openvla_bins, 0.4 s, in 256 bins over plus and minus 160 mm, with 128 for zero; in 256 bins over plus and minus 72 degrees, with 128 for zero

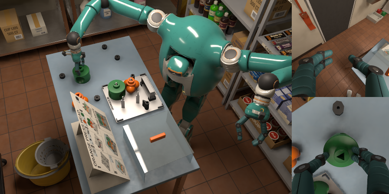R -391 -170 1737, -3 60 80, 3 -80 60, 55, tips 0 -37 146, 12 36 147, -12 35 146. L 399 166 1145, -26 95 19, -94 -29 17, 39, tips 0 29 146, 12 -27 147, -12 -27 147. Base. Camera 1376, 3 -61 -79

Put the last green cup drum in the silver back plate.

128 128 129 128 128 128 90 128 134 128 128 121 128 128 122 128 128 128 128 128 128 128 81 128 128 128 128 128 128 128 128 128 128 128 128
